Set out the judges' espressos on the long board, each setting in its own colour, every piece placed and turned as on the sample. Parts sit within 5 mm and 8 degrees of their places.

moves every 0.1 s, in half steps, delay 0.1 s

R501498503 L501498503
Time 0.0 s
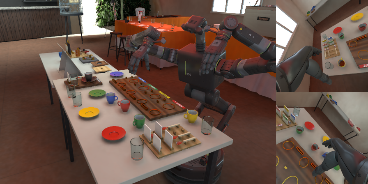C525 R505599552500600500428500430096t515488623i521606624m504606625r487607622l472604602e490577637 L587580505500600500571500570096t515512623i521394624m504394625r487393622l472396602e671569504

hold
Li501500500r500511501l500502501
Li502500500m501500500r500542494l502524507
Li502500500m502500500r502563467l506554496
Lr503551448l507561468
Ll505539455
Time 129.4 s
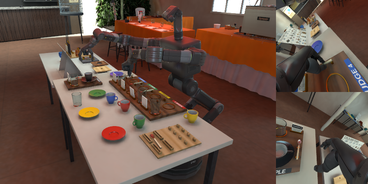C525 R399618673500600500400500502073t515503624i524590625m506590625r490540566l479539559e473589731 L483642656496600503551505414000t515465625i516446626m506456566r490459559l479460554e525578562

L501506503501500498500
L502504501
L503504499
L503504499
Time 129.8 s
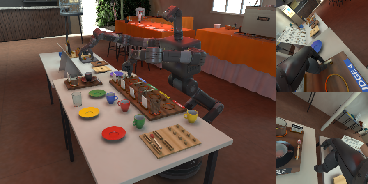C525 R399618673500600500400500502073t515503624i524590625m506590625r490540566l479539559e473589731 L483644657497600504551505414000t515465625i516446626m506456566r490459559l479460554e525580563

L503504499
L503502499
L503502499e498496504
hold
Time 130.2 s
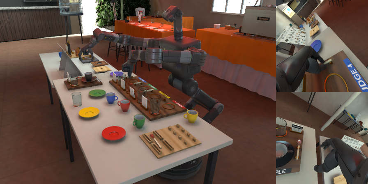C525 R399618673500600500400500502073t515503624i524590625m506590625r490540566l479539559e473589731 L483645657497600504551505414000t515465625i516446626m506456566r490459559l479460554e525580563

hold
hold
L503498499t501495499i501503499
Lt500501500i500499500
hold
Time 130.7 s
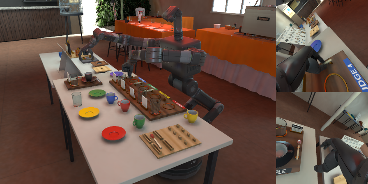C525 R399617673500600500400500502073t515503624i524590625m506590625r490540566l479539559e473589731 L483645657497600504551505414000t515465625i516446626m506456566r490459559l479460554e525579563

L503496499t500501500i499498501
L503488499t500501500i499496501
L503474499t500502499i499495500
L502454490t500507499i499490499m500501503r500500502l500500502
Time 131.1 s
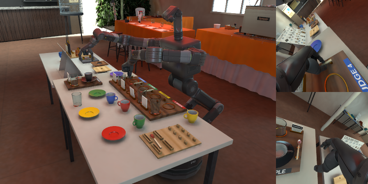C525 R399618673500600500400500502073t515503624i524590625m506590625r490540566l479539559e473589731 L483644657497600504551505414002t515467626i516445627m506456566r490459559l479460554e525579563

L500438474t500504499i499492499m500500502r500502503
L496434446500496500500t500501500m500500502r500502503
L494438420500492500500t500498500i500499500m500500502r500501503l500500502e537476446
L490450403500492500500m500500502e546482437
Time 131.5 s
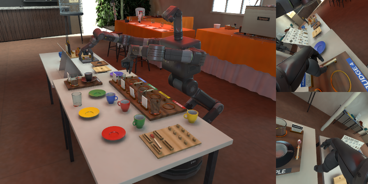C525 R399617673500600500400500502073t515503624i524590625m506590625r490540566l479539559e473589731 L482633651497600504552505415011t515472625i515436626m506456568r490460562l478460556e528574558

L489462396498492499500m500500502r500500502l500500502
L490472394498490499500m500500502r500500502
L489476391498490499500m500500502
L489482390499490497500m500500502r500499501l501501501
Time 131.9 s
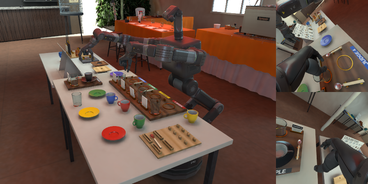C525 R399617673500600500400500502073t515503624i524590625m506590625r490540566l479539559e473589731 L480625633497600503556504418009t515470625i515436626m506456570r490461564l478460558e539572544

L489484390499490497500m500500502e548512453
L489488390498492499500m500500502e545510460
L487488389498492499500l500501501e542508466
L487490389498490499500
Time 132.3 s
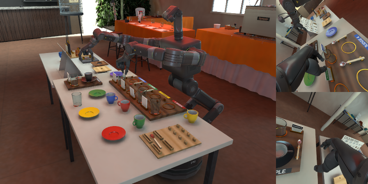C525 R399618673500600500400500502073t515503624i524590625m506590625r490540566l479539559e473589731 L477621606498600502563503422009t515470625i515437626m506456573r490460566l479461559e550575533

L489492390498490499500
L489492390498490499500
L488492387499490497500e527508483
L487490389498492499500e521508487
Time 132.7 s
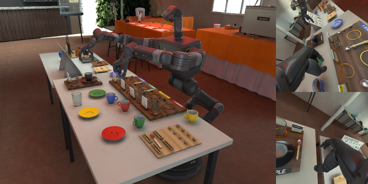C525 R399617673500600500400500502073t515503624i524590625m506590625r490540566l479539559e473589731 L474620582498600501568502427009t515470625i515437626m506456574r490460566l478461560e558578527

L489490391498492499500e515506491
L489492390498490499500e509508493
L490492394498490499500e503504497
L490492403e497502501
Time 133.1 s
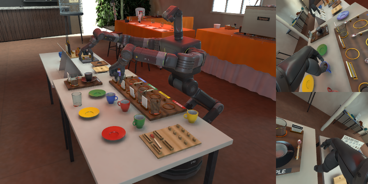C525 R399617673500600500400500502073t515503624i524590625m506590625r490540566l479539559e473589732 L471618559499600500573501432009t515470625i515437626m506456574r490460566l478461560e562580524

L493492422500496500500
L496496446
L498498469
L499496487
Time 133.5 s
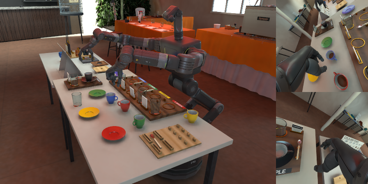C525 R399617673500600500400500502073t515503624i524590625m506590625r490540566l479539559e473589732 L469618542500600501575501434009t515470625i515437626m506456574r490460566l478461560e562580524

L502496496
hold
hold
hold
B501502502
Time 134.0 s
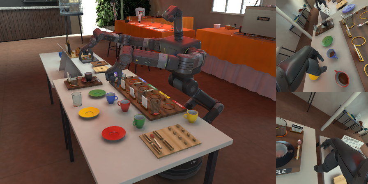C525 R399617673500600500400500502073t515503624i524590625m506590625r490540566l479539559e473589732 L469617540500600500575500434009t515470625i515437626m506456574r490460566l478461560e562580524

B503509507
B505519514
B508529522
B511539530
